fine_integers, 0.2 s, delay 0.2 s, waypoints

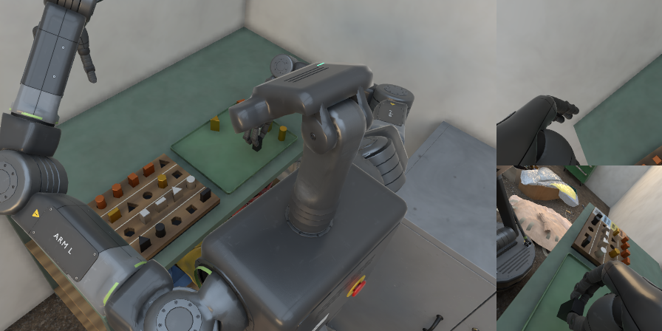R 409 -356 93, 0 0 -100, -6 100 0, 15, tips 15 32 124, 23 62 125, 6 63 125, -10 40 58, -21 41 52. L 565 49 454, 0 0 -100, -100 0 0, 96, tips 15 12 123, 21 -106 124, 4 -106 125, -13 -107 122, -28 -104 102. Base. Camera -172 323 992, 44 -49 -75, -69 -72 7
40859,-35580,9330,-969,31372,-29,1522,1490,3232,12375,2299,6205,12513,595,6303,12478,-1003,4050,5758,-2140,4060,5198,56532,4942,45423,22202,-22218,-5,9600,1510,1199,12309,2107,-10567,12423,400,-10621,12529,-1252,-10688,12155,-2813,-10439,10221,0,0,0

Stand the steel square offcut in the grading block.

41388,-33570,11699,1495,31361,-17,30,1624,5050,11771,2209,5215,12218,559,5314,12089,-1038,4080,5731,-2140,4160,5098,56507,4929,45433,22218,-22206,-29,9600,1510,1198,12309,2107,-10567,12423,400,-10621,12529,-1252,-10688,12155,-2813,-10439,10221,-19,9,5
